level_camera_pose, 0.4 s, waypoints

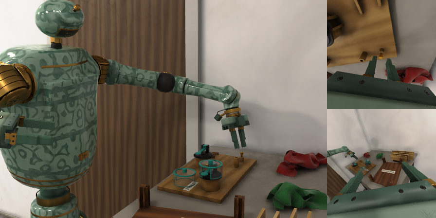R -280 225 830, 95 20 23, 23 4 -97, 110. L 309 459 1435, 18 94 -30, 86 0 51, 27. Base. Camera 544, 0 20 98, 100 2 0
R430556458595520523523504403110 L577615609518594470586500551027 B500500500

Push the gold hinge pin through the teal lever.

L578621606
